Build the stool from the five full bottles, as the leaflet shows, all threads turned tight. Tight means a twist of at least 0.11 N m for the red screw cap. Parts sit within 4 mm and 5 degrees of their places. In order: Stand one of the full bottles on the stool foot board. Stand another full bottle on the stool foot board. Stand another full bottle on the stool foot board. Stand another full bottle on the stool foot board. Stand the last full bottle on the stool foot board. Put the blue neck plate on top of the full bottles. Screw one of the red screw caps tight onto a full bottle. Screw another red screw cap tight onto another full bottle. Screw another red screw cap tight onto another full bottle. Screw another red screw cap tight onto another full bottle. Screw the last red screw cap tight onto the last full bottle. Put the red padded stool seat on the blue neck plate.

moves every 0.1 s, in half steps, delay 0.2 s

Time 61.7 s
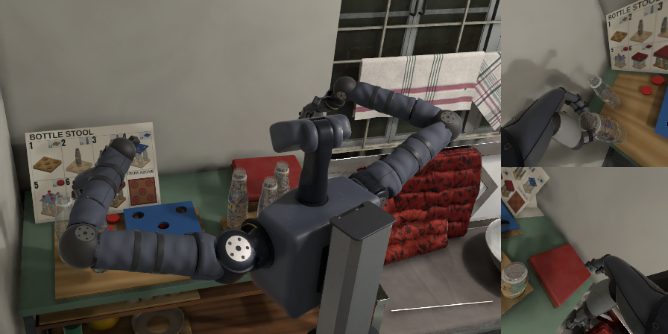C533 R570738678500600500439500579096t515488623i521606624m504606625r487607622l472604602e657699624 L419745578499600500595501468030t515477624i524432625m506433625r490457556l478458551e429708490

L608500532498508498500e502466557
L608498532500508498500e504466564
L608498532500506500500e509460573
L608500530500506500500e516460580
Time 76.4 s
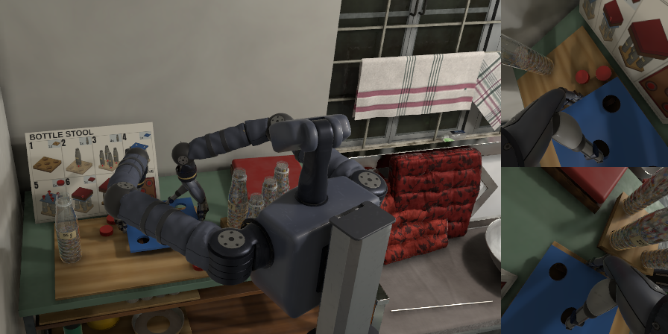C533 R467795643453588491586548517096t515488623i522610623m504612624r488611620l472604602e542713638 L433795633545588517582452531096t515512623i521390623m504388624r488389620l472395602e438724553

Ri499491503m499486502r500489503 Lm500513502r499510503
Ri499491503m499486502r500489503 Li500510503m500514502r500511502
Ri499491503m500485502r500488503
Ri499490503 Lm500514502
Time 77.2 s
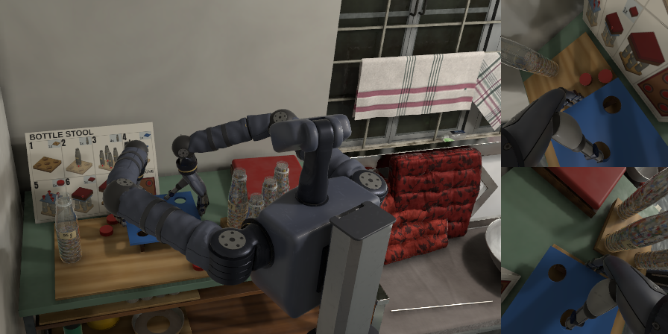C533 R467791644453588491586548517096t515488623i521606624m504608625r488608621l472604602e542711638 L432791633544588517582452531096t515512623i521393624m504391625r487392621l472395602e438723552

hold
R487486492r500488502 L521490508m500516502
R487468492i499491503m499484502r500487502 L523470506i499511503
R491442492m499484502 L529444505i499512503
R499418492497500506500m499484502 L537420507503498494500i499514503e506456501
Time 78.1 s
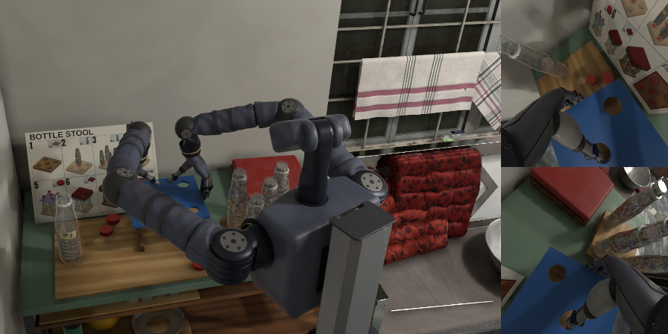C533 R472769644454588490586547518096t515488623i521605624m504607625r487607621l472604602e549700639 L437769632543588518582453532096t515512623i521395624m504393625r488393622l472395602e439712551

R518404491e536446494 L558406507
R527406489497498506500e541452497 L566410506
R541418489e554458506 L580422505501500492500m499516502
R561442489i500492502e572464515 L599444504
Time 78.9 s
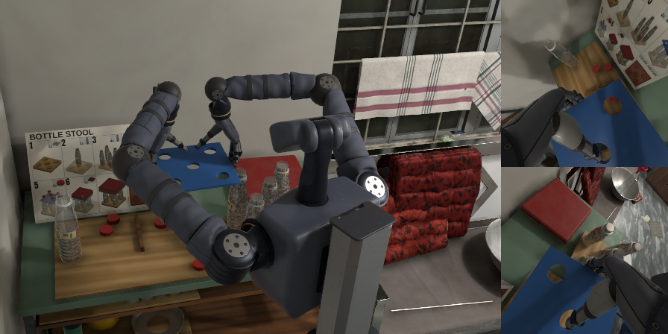C533 R498741643454588490586547520096t515488623i521606624m504608625r488607621l472604602e576681642 L463741631543588519581453535096t515512623i521395624m504393625r488393622l472395602e446696553

R585498489497500506500m499481502r500487503e595486503 L624500501e528490526
R585498489e595496501 L622500500
R585498489497500506500e595504501 L622500502
R585498491m500480502e597514502 L624500503503498493500m500517502
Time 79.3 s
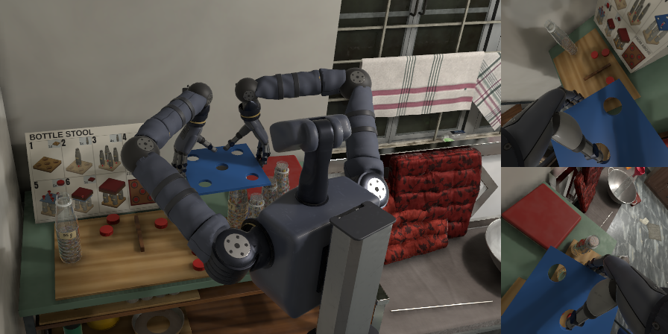C533 R519740642455588489586547521096t515488623i521606624m504608625r487608621l472604602e597678642 L485741630543588519581453536096t515512623i521395624m504393625r488393622l472395602e452693557

R585500491497500507500r500486503e598524500 L624504501i500513503
R585506491497500507500e598532498 L622508500
R575510492i499491503m500479502 L612510500502498490500
R552512491499500506500 L591512501
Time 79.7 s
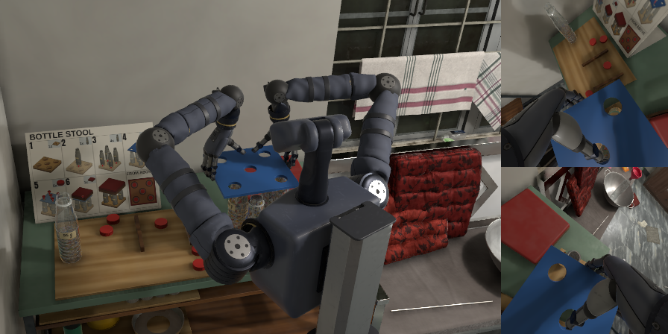C533 R541741641455588488586547522096t515488623i521607624m504608625r487607621l472604602e619683642 L506742629543588519581453536096t515512623i521395624m504393625r488393622l472395602e461690564

R528512491i499490503m500479501 L565512502r499510502
R501506492m500478501 L538508501m499518502
R487502492497502507500i500490503 L524502502
R483500493
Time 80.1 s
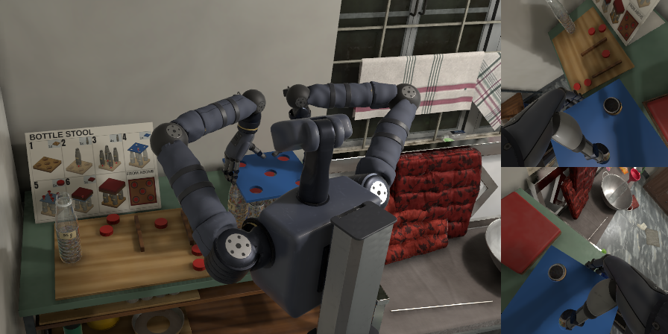C533 R552743641456589488586546523096t515488623i521606624m504607625r487607622l472604602e629688641 L517744628543588519580453537096t515512623i521395624m504393625r488393621l472395602e466690568

hold
hold
hold
Ri499492503 Li499514504m500519502
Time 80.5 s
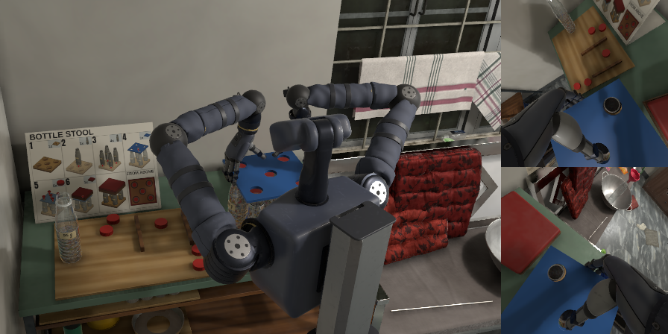C533 R552743641456589487586546523096t515488623i521605624m504607625r487607622l472604602e629688641 L517744628543588519580453537096t515512623i521395624m504393625r487393621l472395602e466690568

hold
Lr500511503
Rm500478502 Li499514503m499520502
hold
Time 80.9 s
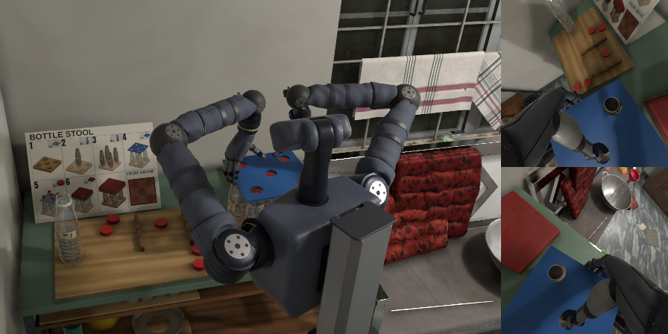C533 R552743641456589487586546523096t515488623i521606624m504607625r487607622l472604602e629688641 L517744628543588519580453537096t515512623i521394624m504392625r487393621l472395602e466690568

hold
R483504495498500510500 L520506502503498493500m500520502
R481510494 L520510502505496493500
R483510495498500510500 L522510502505496493500m500521502
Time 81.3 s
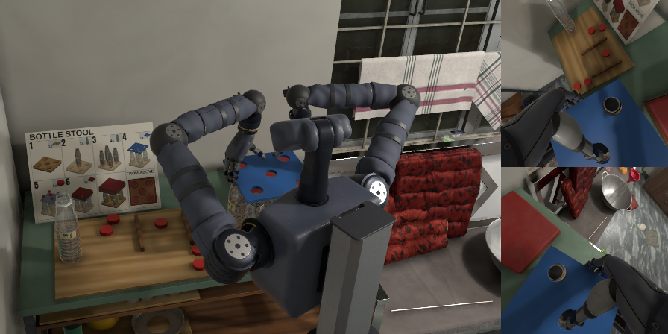C533 R551744641456589487586546524096t515488623i521606624m504607625r487607622l472604602e629688641 L517744628543588519580453537096t515512623i521395624m504393625r487393622l472395602e466690568

R485508495 L522508504r500512503
R485508493r501487503 L522508504
R483508493499502508500 L521508506
R483510493m499477502 L521510506
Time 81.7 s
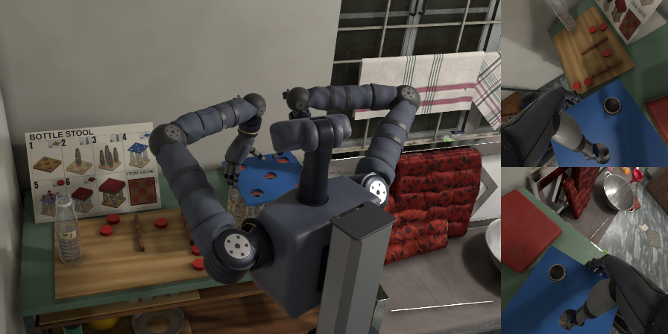C533 R551746641455588487585547525096t515488623i521606624m504607625r487607622l472604602e629689642 L517746628542588521580453538096t515512623i521395624m504393625r487393622l472395602e465691568

R483510493i500491503r500487503 L522510504
R485506493 L522508504
R485502493 Li500514503m500522501
Rm500476502
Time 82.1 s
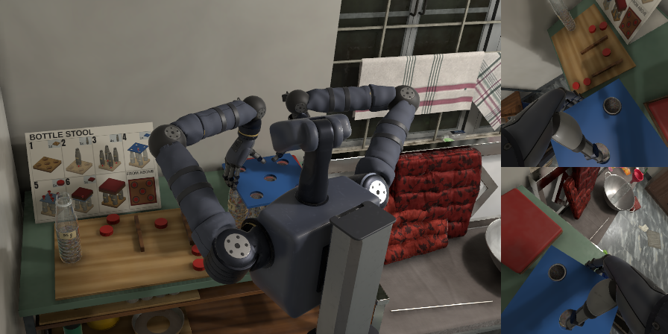C533 R551747641456589487585546525096t515488623i521606624m504608625r487607622l472604602e629690642 L517748628542588520580453538096t515512623i521395624m504393625r487393622l472395602e465692568

hold
Ri500490503
Rm500475501
hold
Ri499490503 Lr500512502
Lm500522502
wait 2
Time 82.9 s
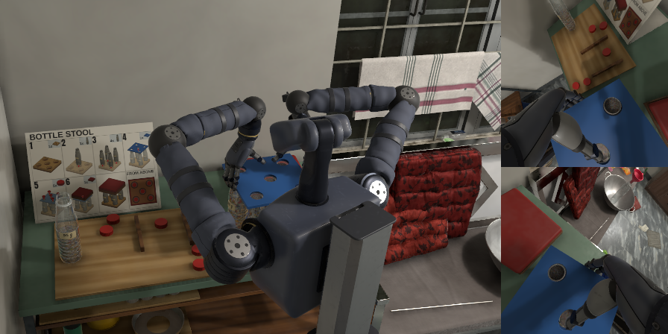C533 R551748641456589487585546525096t515488623i521606624m504607625r488607622l472604602e629690642 L517748628542588520580453538096t515512623i521395624m504393625r488393622l472395602e465692568

R483508493496502509500r500487502 L521506506501500492500
R483516493m500475501 L521512506i499513503r499511502
R485518495496502509500 L521514506
R483514495 L521512506503498493500
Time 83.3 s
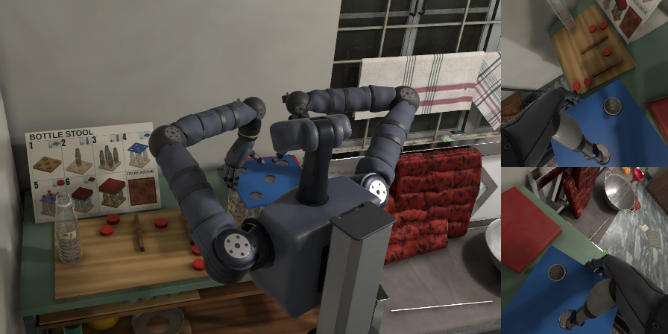C533 R551749641456589487585546525096t515488623i521606624m504607625r488606621l472604602e629690642 L517749628542589519580454538096t515512623i521395624m504393625r488394621l472395602e465692569

R483510493 L522510504m499522502r499511503
R483506493 L524508504
R485504493r500488503 Lr500511503
Rm499475501 L521502506r500511503
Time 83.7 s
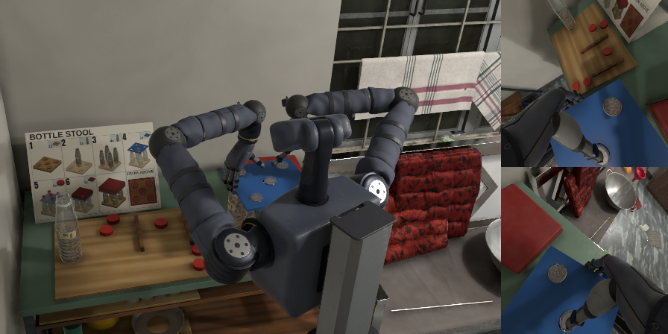C533 R551752641455588486585547525096t515488623i521605624m504606625r488606621l472604602e629691643 L517752628541589520580454539096t515512623i521395624m504393625r487393621l472395602e465693569

Ri499491502
R483500493i499492502
hold
Rr500489503
hold
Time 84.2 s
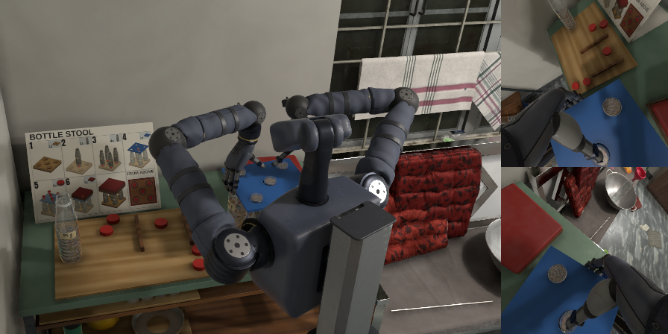C533 R551752641456589486585547525096t515488623i521605624m504606625r487606622l472604602e629691643 L517752628541589520580454539096t515512623i521395624m504393625r487393622l472395602e465693569

hold
Ri500492502r501489502
Rm500476502 Lm500522501
hold
Lr501511502
Ri500491502r500490502
Ri499489503
Ri499488503 Lm500522502
Ri499487503
Ri499486503 Lr500510502
Rm500475501
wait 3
Rm500476501r500491502 Lr499510503
hold
hold
R491500496r500492502 L514500503
R498500498 L504500499
R508500501m500478501r500493502 L495502495
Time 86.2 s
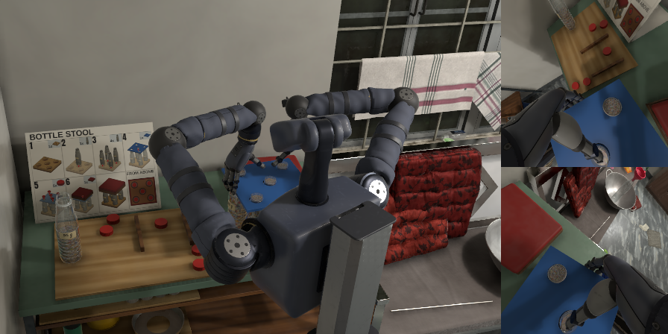C533 R551752641456588486585547524096t515488623i521604624m504606625r488606622l472604602e630692643 L517752628541589520580454539096t515512623i521395624m504394625r487393622l472395602e464693569

R515500505 L485500491r500506501
R523500508i500492502m500485501r500499501 L478500490m500514500
R527498509i500497501m500491500r500506499 L474498489i500505501m500508499r500495499
R527492509i501509498m500499500r500508498 L474492489i500492499m500500499r500492498
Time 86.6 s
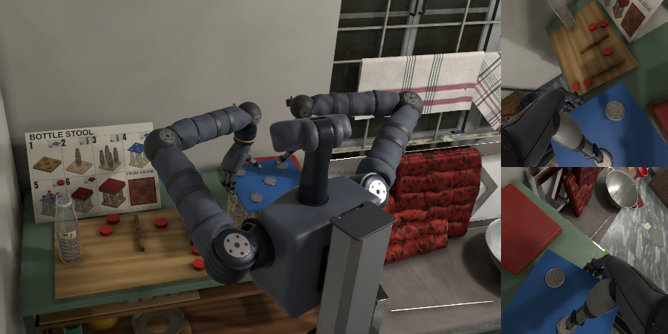C533 R555752642453587486584549524090t515488623i520593627m504592627r488598624l472604602e635696642 L513752626544588521579452538091t515512623i521407627m504407627r487402624l472395602e460694566

R523486508i501513497m500514499e525510488 L478482490i501487497m500487499r500492498
R513490505i500512497m500518499 L487460494i501488497m500483499e499478484
Rm500515499 L494444497m500486499
Rm500508499 L500460500
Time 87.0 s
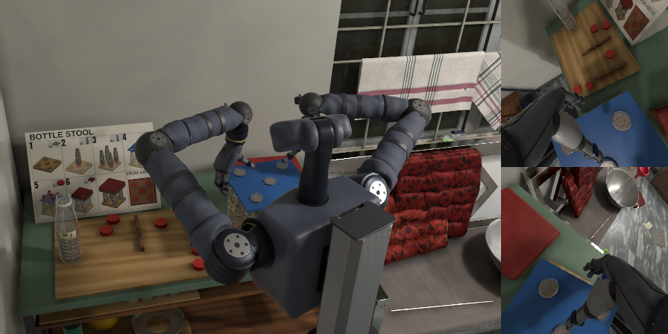C533 R560750644452586486583550523096t515488623i521602625m504595627r488606622l472604602e640699640 L508749624545587521578451538096t515512623i521399626m504404626r487394622l472395602e457692562

Ri500501500 Li500498499
L500500502
hold
hold
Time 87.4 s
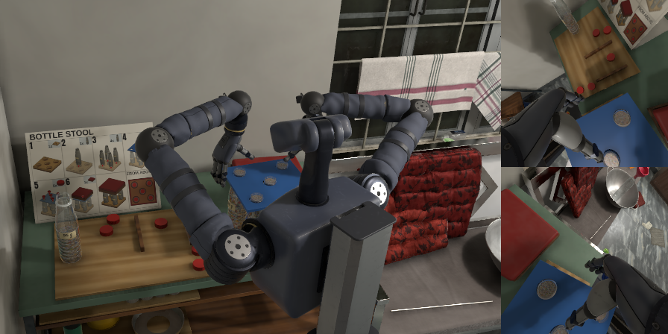C533 R560750644452586486583550523096t515488623i521606624m504606626r488606622l472604602e640699640 L508742624545587521578451538096t515512623i521397625m504394625r487393622l472395602e458690562

R500498498
B500500497
B500500485
B500500469
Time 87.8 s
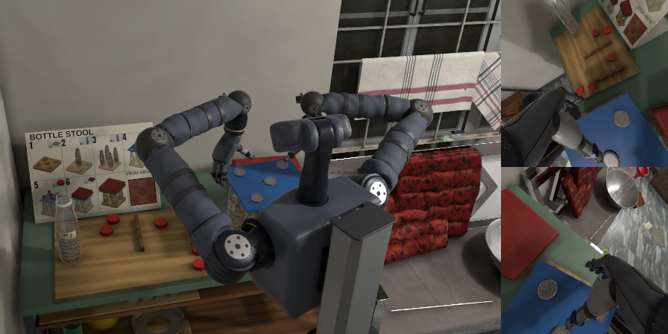C533 R560750644452587486583550523096t515488623i521606624m504606626r488606622l472604602e641699640 L508742624545587521578451538096t515512623i521398626m504394625r487393622l472395602e458690562

R504500501 L504500501 B500500454
B500500442
B500500434
R502500498 L502498500 B500500431
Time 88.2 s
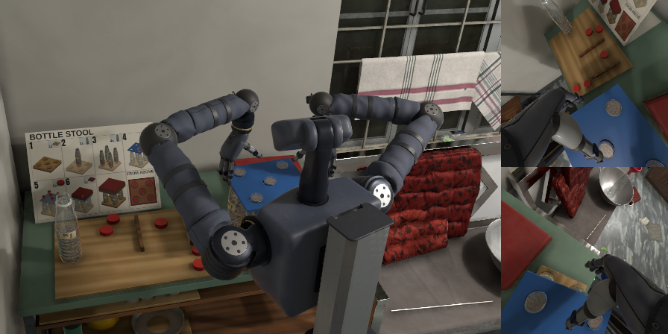C533 R572750644451587491585550514096t515488623i521606624m504606626r488606622l472604602e654699629 L518743630547587516582451530096t515512623i521398626m504394625r487393622l472395602e463690575

B500500432
R500500500500502500500 B500500437
B500500445
R498500500500500500500 B500500457
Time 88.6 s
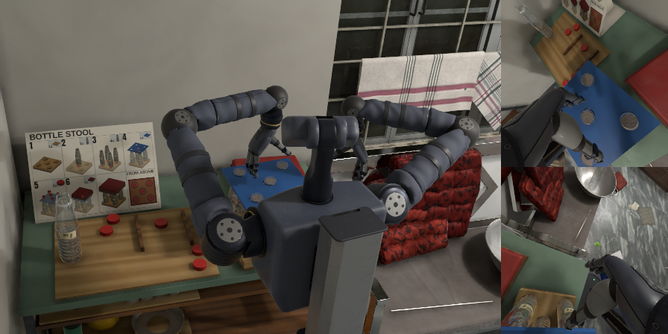C533 R596750639450586501586550496096t515488623i521606624m504606626r488607622l472604602e673699608 L540742637549587506586451512096t515512623i521398626m504394625r487393622l472395602e475690594

B500500472
R496498499 L496500499 B499500488
R494498501 L494500499 B491500502
B477500514
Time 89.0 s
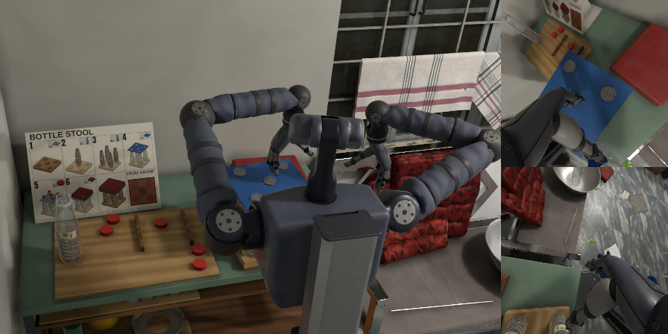C533 R609750635450586507585551486096t515488623i521606624m504606626r488607622l472604602e680699597 L553742638549587501587451502096t515512623i521399626m504394625r487393622l472395602e481690602

B463499521
B457499524
B459499521
B470500515
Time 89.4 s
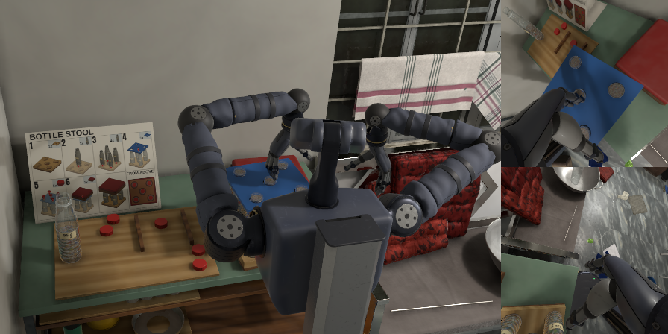C533 R606750626450586505586550490096t515488623i521606624m504606626r488607622l472604602e679699590 L550743627549587502587451506096t515512623i521399626m504394625r487393622l472395602e481690584

B487500507
hold
hold
hold
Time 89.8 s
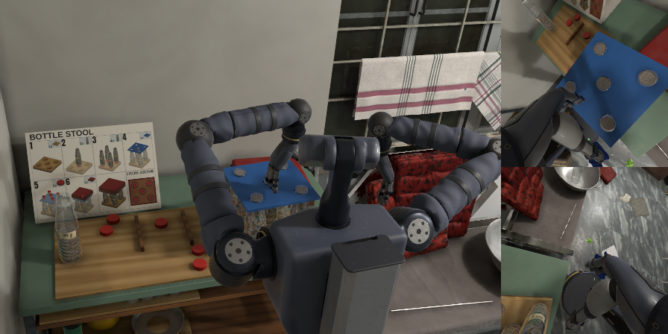C533 R606749616450586504586550493096t515488623i521606624m504606626r488607622l472604602e679699586 L550742615549587505587451509096t515512623i521399626m504394625r487393622l472395602e481690574

hold
hold
hold
hold
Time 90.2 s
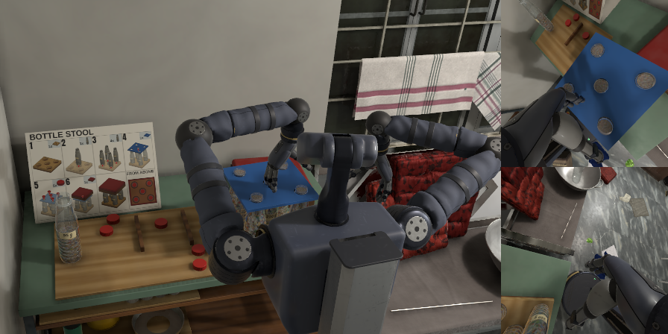C533 R605750617450586503586550493096t515488623i521606624m504606626r488607622l472604602e679699586 L550742616549587505586451509096t515512623i521399626m504394625r487393622l472395602e481690574

hold
hold
hold
Lr500502500
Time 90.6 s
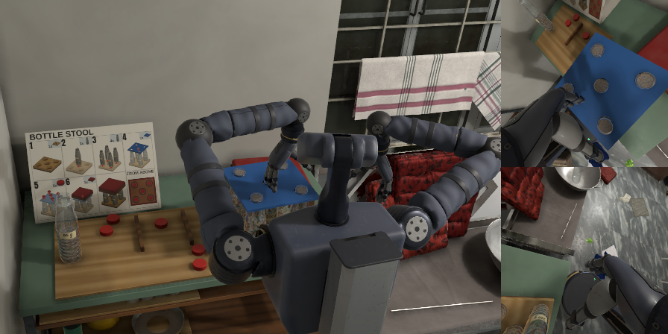C533 R605750617450586503586550493096t515488623i521606624m504606626r488607622l472604602e679699586 L550742616549587505586451509096t515512623i521399626m504394625r487393622l472395602e481690574

Li501496499m501500500r500520501l501508504
Li502496499m502500500r501552487l504537506
Li502496499r503561457l507561486
Lr502540447l506552460
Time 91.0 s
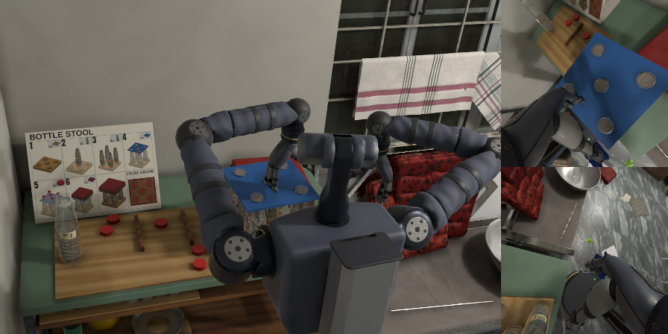C533 R605750617450586503586550493096t515488623i521606624m504606626r488607622l472604602e679699586 L550742616549587505586451509096t515512623i522397625m504394625r487408623l472401605e481690574

Lr501513464l503524456
Lr501501488l501504475
Lr501500498l500500490
R502500502500498498500 L496500499t500496501i501505501m501504500r500499496l500500495
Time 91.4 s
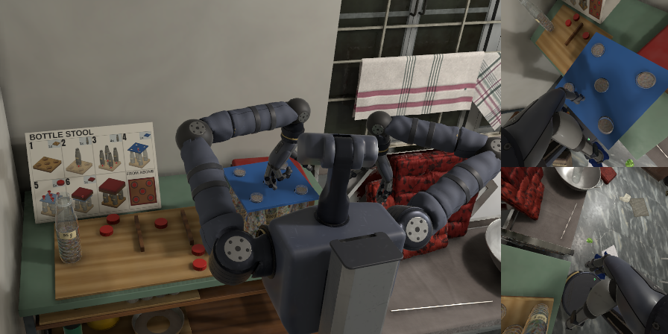C533 R605750617450586503586550493096t515488623i521606624m504606626r488607622l472604602e679699586 L550742616549587505587451509096t515512623i523395625m506394625r489460570l478461566e481690574

R505498517501492494500 L473500501t500489501i501512501m501512500
R511496537504482489500 L444500504500498502500t500489501i500511500m500512500
R515492560508472481500 L411500508499496506500t500488500i500507499m500512500e453486467
R520488577509464475500 L386500509498494510500t500495500i500501499m500505500e449478456
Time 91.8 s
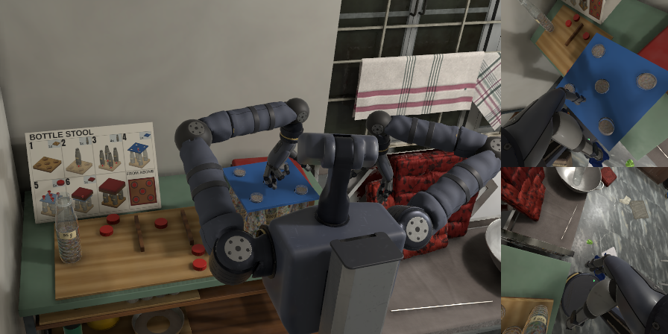C533 R607750620452588502588548497096t515488623i521606624m504606626r488607622l472604602e678698587 L546742617549587505587451509086t515504624i524405627m507402625r490459566l478461560e477690573

R525486584509462473500 L378498510498492512500m500501500e445490457
R525484584511460474500 L378498510497492514500t500492500i500505500m500504500r500500499l501500499
R525482584511460474500 L378498510497492514500t500497500i500503500m500502500r500501500l501500500e454498461
R525482584511460472500 L378500510498492512500t500492500i500504500m500505500r500500499l501500500e463488459
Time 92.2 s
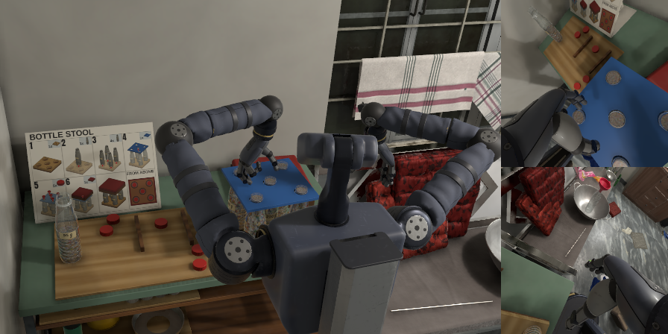C533 R612747636469595496592531524096t515488623i521606624m504606625r488607622l472604602e672694592 L521742619542590506589457514073t515497624i524408625m506409625r490459566l478461559e465688564

R525482582513460472500 L378506510498492512500t500502500i500501500m500499500r500500501e466494463
R524480578511462474500 L380514510497492514500i500499500m500499500
R520484565510468479500 L382526511497492514500i500499500
R516490548507478485500 L386538511497492514500
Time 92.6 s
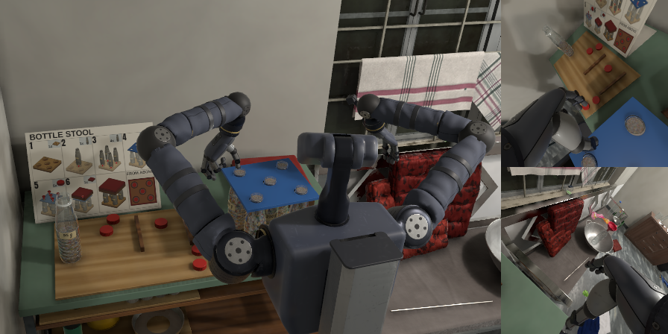C533 R619743654490599497584510553096t515488623i521606624m504606625r488607622l472604602e667691595 L494743622534594507592466520065t515492624i524413625m506412625r490460566l479461559e457688556

R508496524504488491500 L390550510497492514500e474526489
R501498506 L395560509497492514500e479526494
R500498500 L397564509498492512500
L399566510498492512500
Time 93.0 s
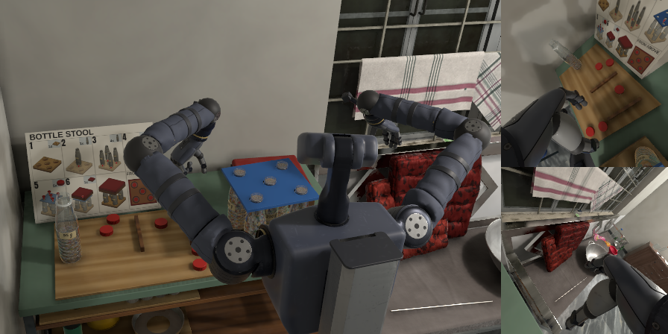C533 R622742663501600499576500565096t515488623i521606624m504606625r488607622l472604602e666691596 L468753624524597506593475527068t515494624i524412625m506412625r490460567l479461559e450694554

L399566510497492514500
L399566510497492514500
L399566510496492511500
L399568510496492511500
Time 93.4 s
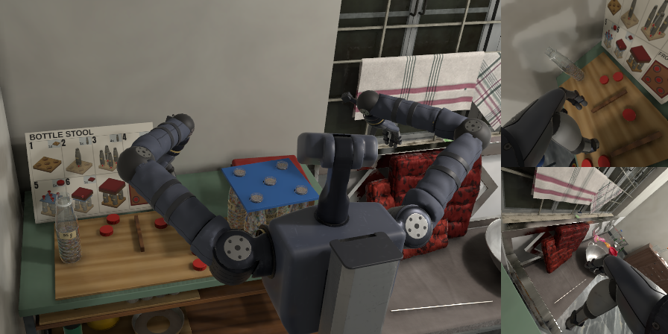C533 R622741663501600500576500565096t515488623i521606624m504606625r488607622l472604602e666691596 L445767627515599505593484533068t515494624i524412625m506412625r490460567l479461559e447703555

L400568512497492514500
L400568512497492514500e505564527
L404574511498492512500
L415580511498494510500
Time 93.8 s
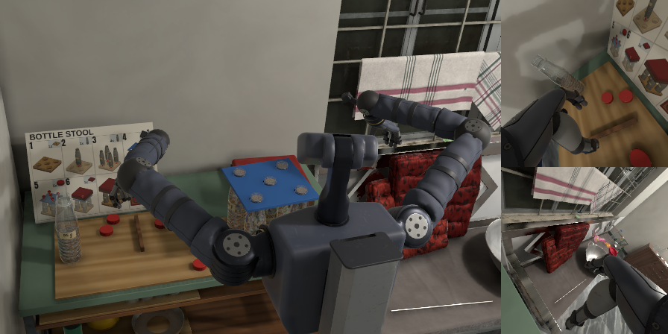C533 R622741663500600500576500565096t515488623i521606624m504606625r488607622l472604602e666691596 L422782629506600502592494539068t515494624i524412625m506412625r490460567l479461559e447715560

L439572509499496508500
L470558507
L491532504
hold
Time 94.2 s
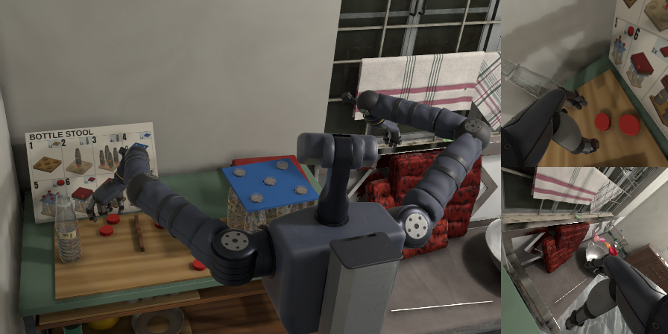C533 R622741663500600500576500565096t515488623i521606624m504606625r488607622l472604602e666691596 L406798630501600499591500543068t515494624i524412625m506412625r490460567l479461559e452729567

hold
hold
hold
hold
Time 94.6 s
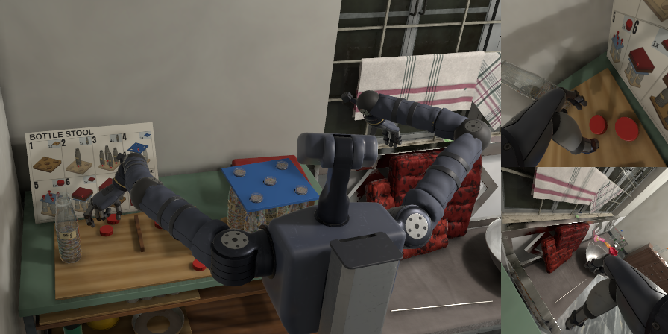C533 R622741663500600500576500565096t515488623i521606624m504606625r488607622l472604602e666691596 L405800631500600500591500542068t515494624i524412625m506412625r490460567l479461559e452730567

hold
L502500502
hold
hold
hold
